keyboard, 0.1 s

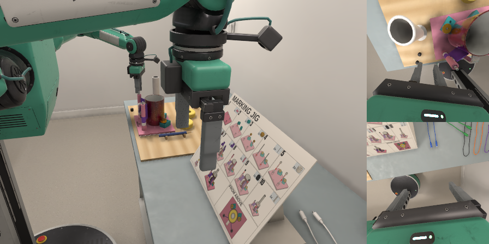R 19 195 341, 0 100 0, 27 0 -96, 110. L -207 435 1223, 0 100 0, -9 0 -100, 30. Base. Camera 579, 1 44 90, 100 -2 0

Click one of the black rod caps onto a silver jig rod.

L> a2 f18 w12 q3
